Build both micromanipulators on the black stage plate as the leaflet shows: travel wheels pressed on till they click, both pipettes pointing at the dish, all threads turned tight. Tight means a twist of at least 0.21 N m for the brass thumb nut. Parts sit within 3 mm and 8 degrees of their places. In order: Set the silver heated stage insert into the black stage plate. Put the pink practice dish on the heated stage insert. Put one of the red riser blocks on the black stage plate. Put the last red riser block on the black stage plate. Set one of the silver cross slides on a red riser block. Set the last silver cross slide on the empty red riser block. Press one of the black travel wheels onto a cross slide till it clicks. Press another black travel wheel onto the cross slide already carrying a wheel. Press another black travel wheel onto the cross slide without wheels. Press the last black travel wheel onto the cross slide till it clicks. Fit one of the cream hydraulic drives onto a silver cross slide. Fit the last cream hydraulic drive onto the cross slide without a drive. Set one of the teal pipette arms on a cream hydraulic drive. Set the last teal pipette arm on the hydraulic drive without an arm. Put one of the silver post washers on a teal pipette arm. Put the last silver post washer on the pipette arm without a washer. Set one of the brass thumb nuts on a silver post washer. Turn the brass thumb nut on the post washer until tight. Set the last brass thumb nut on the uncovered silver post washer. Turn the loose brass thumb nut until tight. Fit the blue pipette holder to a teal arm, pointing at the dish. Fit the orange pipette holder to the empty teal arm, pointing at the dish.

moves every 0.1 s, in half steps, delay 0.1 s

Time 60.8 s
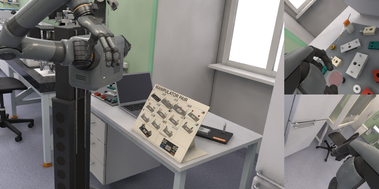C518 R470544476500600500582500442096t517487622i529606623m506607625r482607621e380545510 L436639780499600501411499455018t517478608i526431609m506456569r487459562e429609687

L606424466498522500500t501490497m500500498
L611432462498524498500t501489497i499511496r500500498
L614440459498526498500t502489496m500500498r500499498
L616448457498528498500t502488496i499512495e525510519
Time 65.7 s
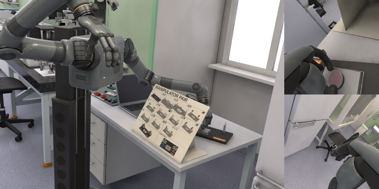C518 R470544476500600500582500442096t517487622i529606623m506607625r482607621e380545510 L601668634501600501476499597019t517478608i526431609m506455564r486458557e516614691

L500504500
L498506500
L498506500
L500506500
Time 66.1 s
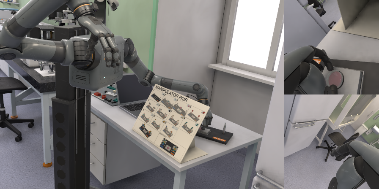C518 R470544476500600500582500442096t517487622i529606623m506607625r482607621e380545510 L601669634501600501476499597019t517478608i526431609m506455564r486458557e516614691

L500508500
L500508500
L500508500
hold
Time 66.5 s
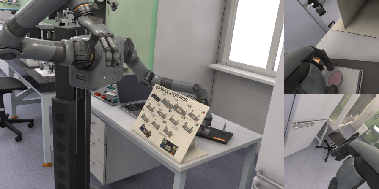C518 R470544476500600500582500442096t517487622i529606623m506607625r482607621e380545510 L601670634501600501476500597019t517478608i526431609m506455564r486458557e516614690

L500500500
Lt503488496i499512495
hold
hold
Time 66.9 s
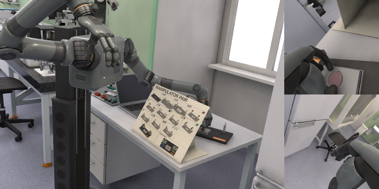C518 R470544476500600500582500442096t517487622i529606623m506607625r482607621e380545510 L601670634501600501476499597019t518478608i526431609m506455564r486458557e516614690

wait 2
Lt501491498i499508497
Lt500497499i500503499
Lt500501500i500499500
Lt500502500i500498500
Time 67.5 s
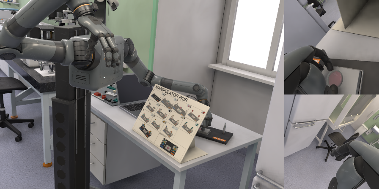C518 R470544476500600500582500442096t517487622i529606623m506607625r482607621e380545510 L601670634501600501476499597019t518479608i526431609m506455564r486458557e516614690

Lt500503500i500497500
Lt500503500i500496500m500500501
Lt500505500i501494500m500501505r500501505
Lt500503500m500502507
Lm500501507r500501505
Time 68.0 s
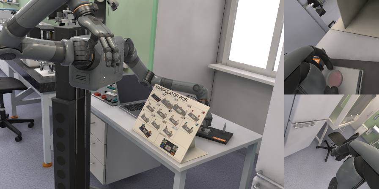C518 R470544476500600500582500442096t517487622i529606623m506607625r482607621e380545510 L601670634501600501476499597027t517484608i527424609m506456568r487459560e516614690

Lm500500506r500501505
L500496500r500501505
L500484500
L500474500m500500501
